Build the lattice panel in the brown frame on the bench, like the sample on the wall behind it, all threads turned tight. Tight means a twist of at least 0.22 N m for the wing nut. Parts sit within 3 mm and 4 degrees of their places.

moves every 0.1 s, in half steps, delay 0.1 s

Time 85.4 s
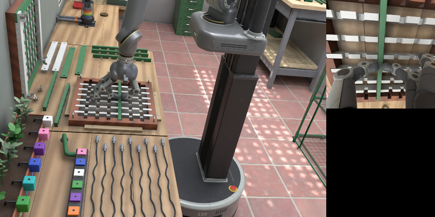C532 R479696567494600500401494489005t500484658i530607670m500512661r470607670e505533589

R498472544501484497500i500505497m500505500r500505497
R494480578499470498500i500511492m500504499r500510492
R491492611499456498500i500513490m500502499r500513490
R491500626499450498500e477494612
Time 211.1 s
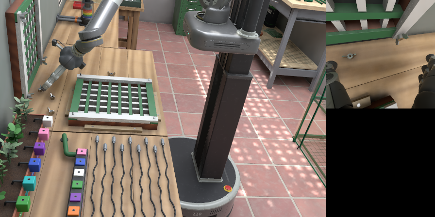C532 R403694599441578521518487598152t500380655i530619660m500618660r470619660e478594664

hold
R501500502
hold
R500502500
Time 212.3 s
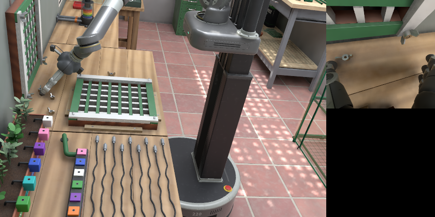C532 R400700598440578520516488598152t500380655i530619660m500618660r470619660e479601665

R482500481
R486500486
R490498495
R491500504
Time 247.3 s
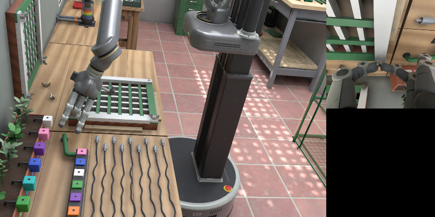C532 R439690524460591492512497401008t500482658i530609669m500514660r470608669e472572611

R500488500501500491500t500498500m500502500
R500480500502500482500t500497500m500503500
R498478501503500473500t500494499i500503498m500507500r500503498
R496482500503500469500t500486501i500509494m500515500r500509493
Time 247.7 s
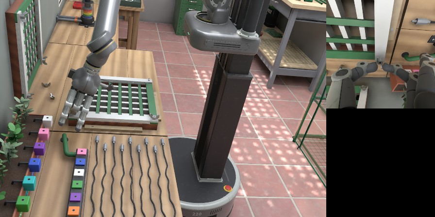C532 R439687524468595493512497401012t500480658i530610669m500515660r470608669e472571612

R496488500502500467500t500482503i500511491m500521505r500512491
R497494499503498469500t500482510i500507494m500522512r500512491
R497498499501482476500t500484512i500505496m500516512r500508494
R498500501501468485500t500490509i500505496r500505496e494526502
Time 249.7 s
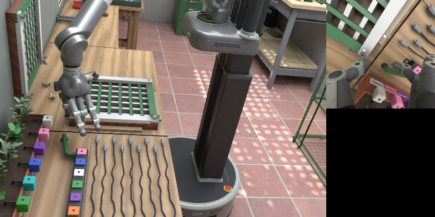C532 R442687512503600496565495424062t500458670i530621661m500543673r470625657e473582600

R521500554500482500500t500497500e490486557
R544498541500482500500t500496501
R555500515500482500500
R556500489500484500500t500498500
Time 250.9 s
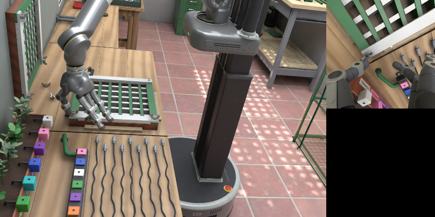C532 R445687516505600498590495458063t500457670i530621661m500543673r470625657e473580602

R520500557500482500500
R544500541500484500500t500497501e495486543
R554500513500484500500e498492522
R553500488502482499500
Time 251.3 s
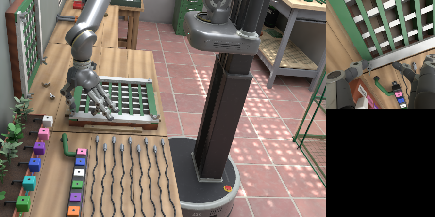C532 R450687527504600498595495470067t500453671i530621661m500543673r470625657e471577614

R534500465502482499500
R510502453499482498500t500502499
R480500459499482498500t500503499
R459500471500480500500t500503499
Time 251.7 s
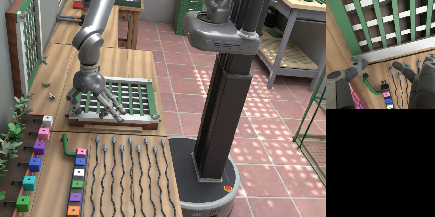C532 R455687520505600499599495484066t500454671i530621661m500543673r470625657e472576609

R447500497500480500500
R448502526500482500500e497508514
R466500552498482501500e492498542
R492500563500482500500t500497501e492492557
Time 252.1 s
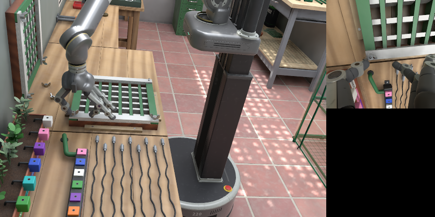C532 R446687521505600500600495499062t500458670i530621661m500543673r470625657e472579605

R520500557500484500500e494486552
R543500539500484500500
R551500510500482500500
R547500484502482499500
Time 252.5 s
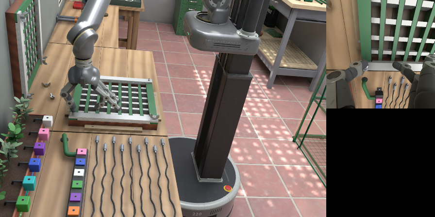C532 R451687531505600500599495513067t500453671i530621661m500543673r470625657e471575616

R527500464502482499500t500503499
R503500452500482500500t500504499
R473500459500482500500
R452500476500482500500e501522470
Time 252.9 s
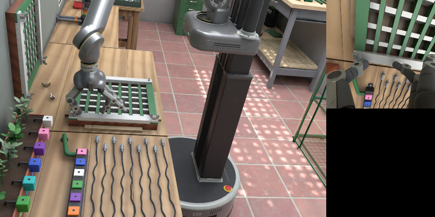C532 R455687524505600501596495526063t500457670i530621661m500543673r470625657e472575611

R446500506500482500500e497518499
R449502528500482500500
R467500526t500497501
Rt500496501
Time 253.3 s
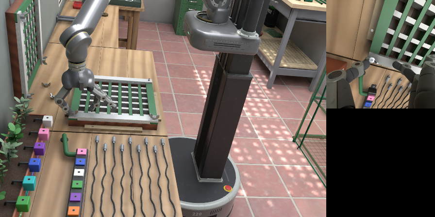C532 R444687525505600502592495539062t500458670i530621661m500543673r470625657e472578608

hold
hold
R498500501
R500500504500498500500
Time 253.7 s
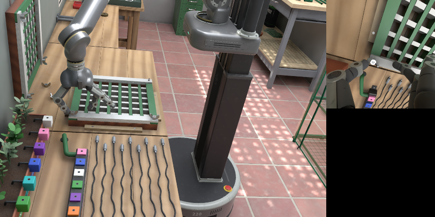C532 R444687526505600502592495539064t500455670i530621661m500543673r470625657e472578609

R502500527500492500500
R505500552500486500500
R523500553500482500500t500501499
R542500535499482498500t500503499
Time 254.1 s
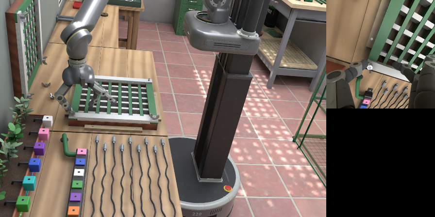C532 R444687533504600503589495546066t500454671i530621661m500543673r470625657e471576614

R545500504499482498500e501492513
R537500479500484500500t500504499e501502491
R523500481502490499500t500504499
R509500490
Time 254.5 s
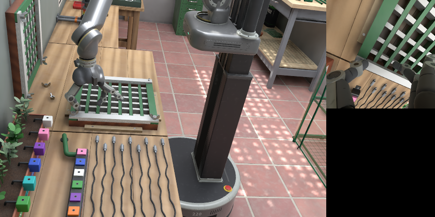C532 R453687534504600503582495557064t500456669i530621661m500543673r470625657e471573618

hold
Rt500500501
hold
R501494502t500499501
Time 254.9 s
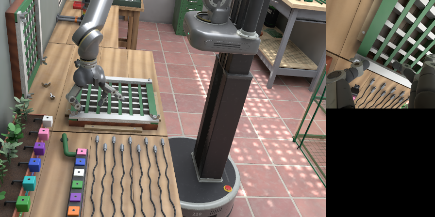C532 R453687533504600503582495557062t500458669i530621661m500543673r470625657e472573616

R494488500t500500499i500504496m500496494
R460486479t500507492m500488487
R424490452501500497500t500510488m500489488
R425496445t500508490m500490493
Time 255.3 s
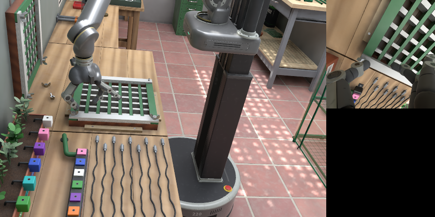C532 R447685530505600503582494557050t500462666i530620661m500535664r470625657e472573614

R461502470m500492498
R490506495t500502498m500489499
R500510504t500502501m500495500
R500514500t500504502m500495500e497514503
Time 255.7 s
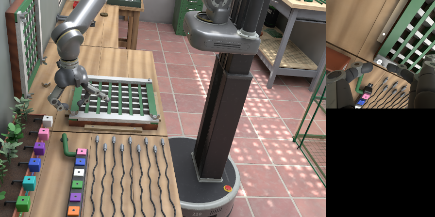C532 R440686525506600504582493557032t500469656i530620661m500524660r470625657e473578605

R499514498t500506501m500497500
R498514501
R501514502t500504500
R502516499t500506500m500495500
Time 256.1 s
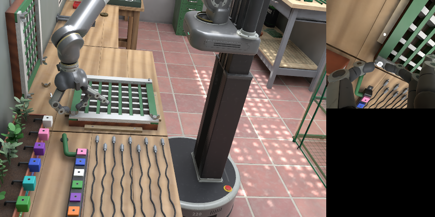C532 R439689524505600504582494557023t500473658i530620661m500520660r470625657e472580605

R502514499t500499499
R501510502500502500500t500500499m500499500
R499506503500510500500t500503498i500504497m500496497r500498502
R500502500500526500500t500508497i500499500m500490494r500493506
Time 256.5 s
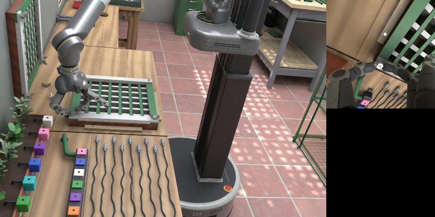C532 R439692524505600503583494556019t500474658i530620661m500517660r470625657e472582604

R500500500500548500500t500507497i500495504m500491495
R500500500500568500500t500504499i500492506m500495498r500493506e497508514
R500500500500580500500t500504498i500492506m500494497r500492506
R500500500499586498500t500505497i500492506m500492496r500492506
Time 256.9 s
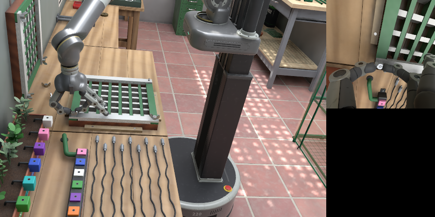C532 R440692524506600501598494518015t500477657i530615665m500515658r470618663e472583606

R499500498499588498500t500507496i500492505m500490495r500492506
R499500498500584500500t500508496i500492505m500488494r500492505e498502516
R497500499500576500500t500509495i500494504m500486493r500494504
R497500499500564500500i500493504m500486492r500498501
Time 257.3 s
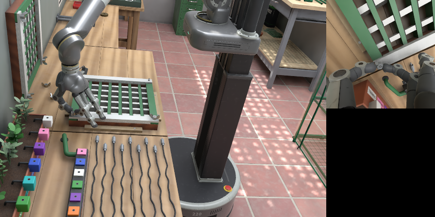C532 R440692524506600497589493455015t500477657i530606671m500515658r470607671e471583609

R497500499500550500500i500495503r500497502
R497500499500536500500i500498501e499504509
R497500499500518500500i500498501
hold
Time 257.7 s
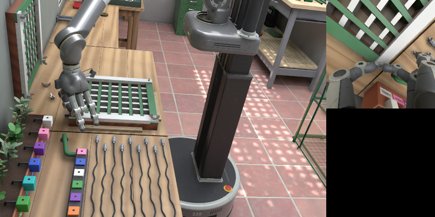C532 R440692524505600495569493428015t500477657i530601674m500515658r470604673e471583611

Rr500501499
hold
R497500499500514500500
R497500499500546500500i500499500r500498501
R497500499500560500500
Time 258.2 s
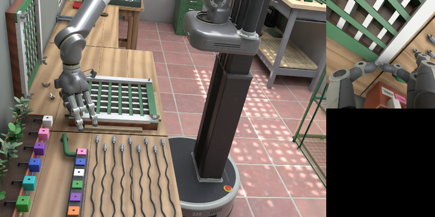C532 R440692524505600494562493422015t500477657i530600675m500515658r470604672e471583611

R496498500500536500500i500499500m500486493r500496502
Ri500497501
hold
Rt500510494i500497501r500497501
R497500499501498502500t500506497i500499500m500491496r500499501
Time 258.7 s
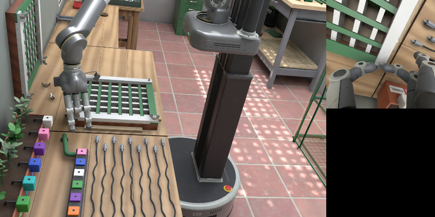C532 R440692524504600494544493411015t500477657i530596676m500515659r470600674e471582612

R497500499501488502500t500501499i500501500m500498499r500501500
R497498499500480500500t500499500i500502499m500501500r500502499e500504500
R497494499500480500500t500498500m500502500
R498484501500484500500t500498500
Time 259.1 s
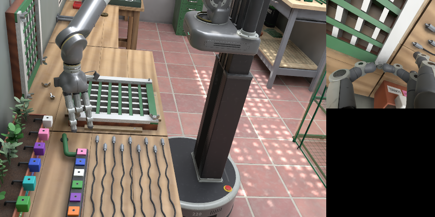C532 R440692524504600494552493415015t500477657i530597676m500515659r470600674e471582612

R500470500500490500500t500499500
R497464508t500495500i500507497m500508500r500506497
R483468524501500502500t500491501i500517490m500513501r500514491
R466476545503504501500i500520488m500512501r500515490e498490535
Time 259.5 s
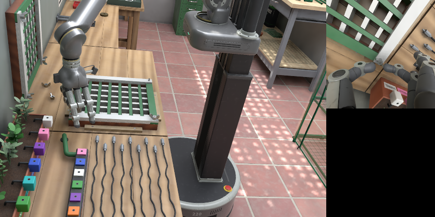C532 R439686524504600494559493419020t500475657i530598675m500518659r470602673e471578613

R443488575502508499500i500516489r500516488e496494546
R426500597502512499500t500498500i500512491r500512491e498496556
R420504608503512501500i500508494r500508493e498502556
R421516608503512501500i500506495e499514552
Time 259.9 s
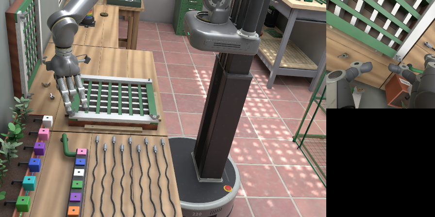C532 R427683540503600495554494416039t500467658i530619662m500530660r470620661e471576622

R426536597503512501500r500502498e497528537
R440548579503510501500e497538525
R464544546e497532510
R485530521501502502500
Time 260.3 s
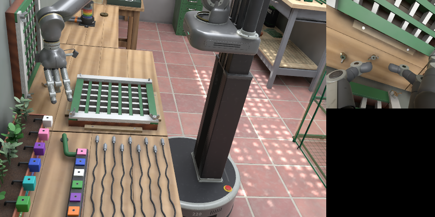C532 R411690561503600496547495412039t500467658i530624657m500530660r470624657e470582632

R496512506
hold
R500498500501500502500
hold
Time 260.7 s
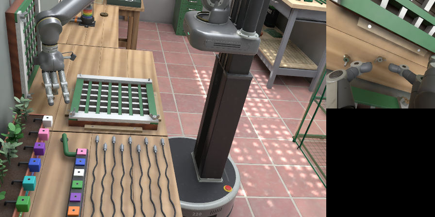C532 R409694564502600496546496411039t500467658i530625657m500530660r470625657e470585632

hold
R499506498
R499512498
R502520499
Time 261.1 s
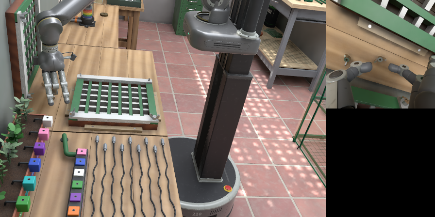C532 R409694564501600497546496411039t500467658i530625657m500530660r470625657e470585632

R502526499
R500522500
R500514500
hold
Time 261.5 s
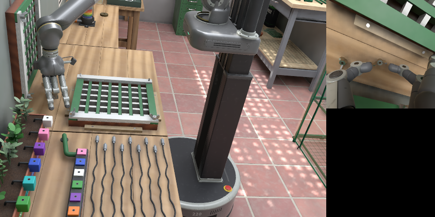C532 R409699564502600497546496411039t500467658i530625657m500530660r470625657e470588631

R501502502
hold
Rt500506500m500496500
hold
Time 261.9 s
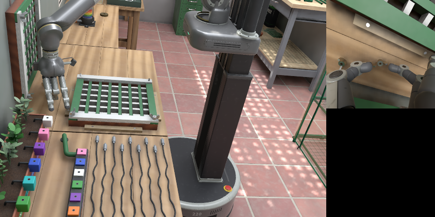C532 R409700564501600497546496411039t500467658i530625657m500530660r470625657e470588631

Rm500496500
Rt500503500m500496500
Rt500502500m500496500
Rt500498500m500499500
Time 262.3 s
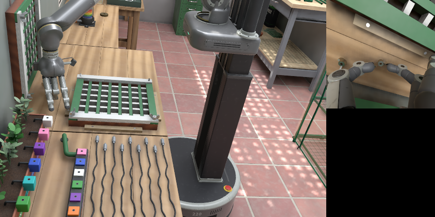C532 R409700564501600497546496411030t500473658i530625657m500526660r470625657e470588631

Rt500500499i500495504m500497499r500495504
Ri500493506r500493506
R500496500t500502499i500493506m500496499r500493506
R500488500i500492506r500493506
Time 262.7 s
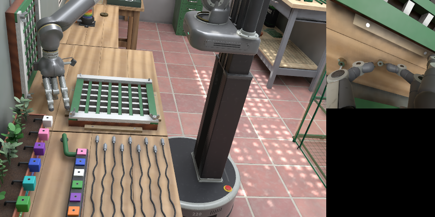C532 R409700564501600497546496411030t500472658i530621660m500525660r470621660e470588631

R500486500i500493505r500492506
Ri500494504
Ri500494504
Rr500496502
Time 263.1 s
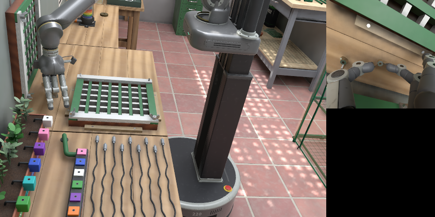C532 R409698564501600497546496411030t500472658i530613666m500524660r470612667e470587631

hold
R504490505
R509472513
R520452535e509460550
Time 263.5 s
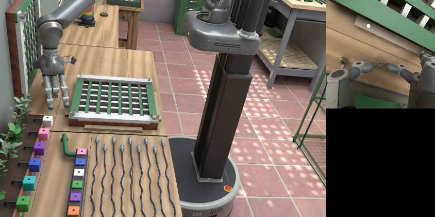C532 R410697564501600497546496411030t500472658i530609669m500524660r470608669e470586632

R537436563e518440581
R550442586499502498500e526438595
R556468596e533448597
R556490596501502497500e537462591
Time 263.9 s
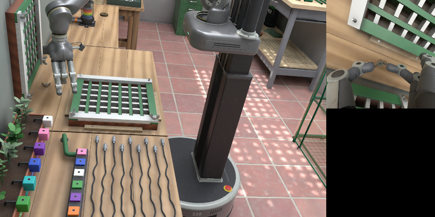C532 R417685577501600497545497411030t500472658i530609669m500524660r470608669e474574648

R556498594e539470584
R547500578
R531498552
R517500528
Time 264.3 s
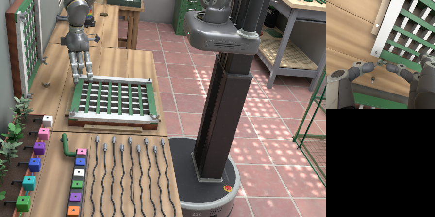C532 R429684597501600497544497411029t500472658i530609669m500524660r470608669e482566666

hold
hold
R500500500500502500500
hold
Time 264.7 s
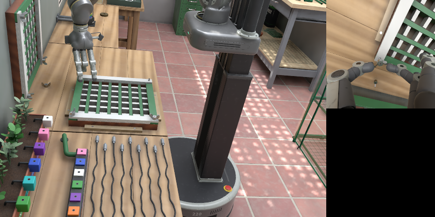C532 R431684600502600497544496411029t500472658i530609669m500524660r470608669e484565669

hold
R500504500
R500510500
R501512502
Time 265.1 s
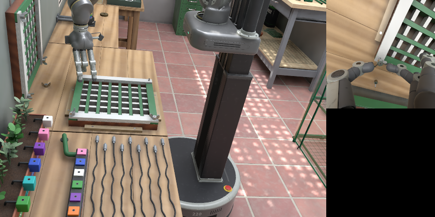C532 R431684600501600497544496410029t500472658i530609669m500524660r470608669e484565669

R501510502
R500508500
R500508500
R500508500
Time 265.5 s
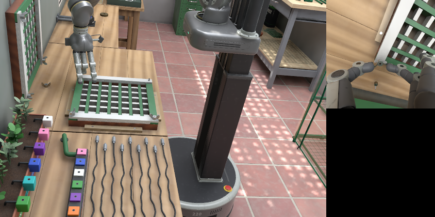C532 R431686601501600497544496410029t500472658i530609669m500524660r470608669e483566669

R500508500
hold
hold
R502500499
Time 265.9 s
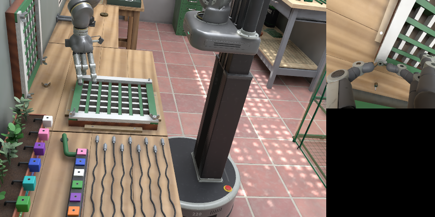C532 R431688601501600497544496410029t500472658i530609669m500524660r470608669e483567668

R502498499t500501500m500499500
R502492499t500499500m500501500
R502488499t500498500m500503500
R500486500t500496500m500504500
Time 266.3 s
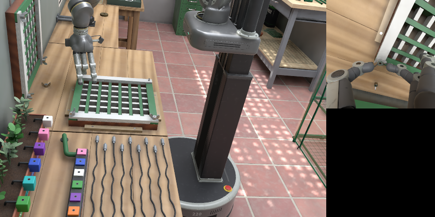C532 R431687601501600497544496410030t500471658i530609669m500525660r470608669e483567669

R505490496t500492500i500505497m500509500r500505497e503496503
R537494479499500498500t500489507i500510493m500516512r500511493e505496507
R567498463497500499500t500486513i500512491m500513512r500512492e506490504
R551504465i500510492m500510510r500510492e502494499
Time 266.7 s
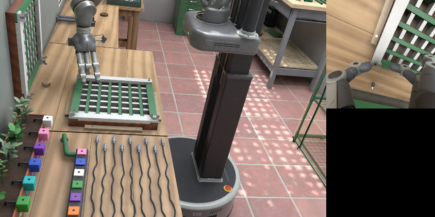C532 R437685597502600496544496410051t500463661i530615665m500537667r470616664e484565669

R520510473t500494507i500507494m500503503r500506495
R503510464499498498500t500496503
R497504454499496498500t500500501i500503498r500505496
R480500459500496500500t500500499r500502498
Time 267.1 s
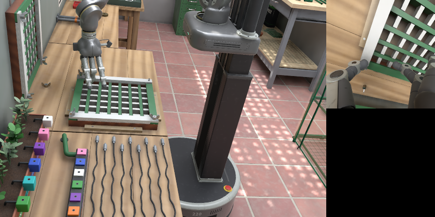C532 R441687589502600495545495411067t500453672i530623658m500543673r470623659e483565667

R456500474500496500500t500502498
R447500501500494500500t500504497r500502498e489520489
R453500527500494500500
R476502548498494501500t500501498
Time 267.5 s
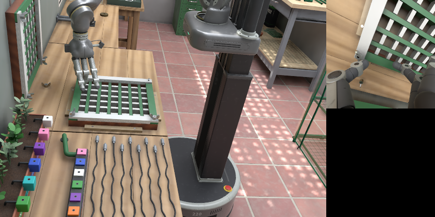C532 R433687586503600496548495412063t500457670i530625657m500543673r470622659e479568660

R500502556498494501500t500498499
R527500547t500496500
R546500531500496500500t500495501
R555502504502496499500t500495502e514488518
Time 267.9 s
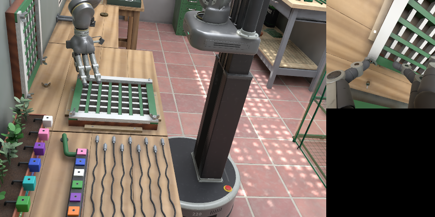C532 R435686596502600495551495414062t500458668i530625657m500543673r470623659e482567667

R551502476500496500500
R528500455500496500500
R503500447500496500500t500503500
R475500456499494498500t500505499
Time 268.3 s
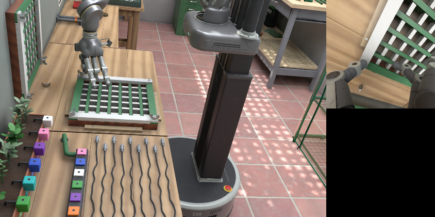C532 R442687590502600496554495416069t500451670i530625657m500543673r470623659e483565667

R456500474499494498500t500506499
R448500503500494500500e489520487
R456502530t500502500
R478502549498496501500
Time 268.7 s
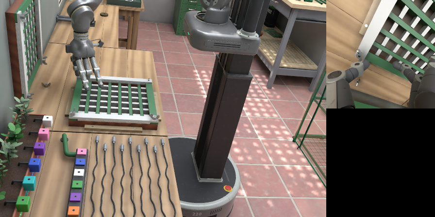C532 R434687587503600496557495418061t500459669i530625657m500543673r470623659e479568661

R503500557500494500500t500498501
R531500546501494502500t500496501
R551500527500496500500t500495501e523486536
R556502500500498500500
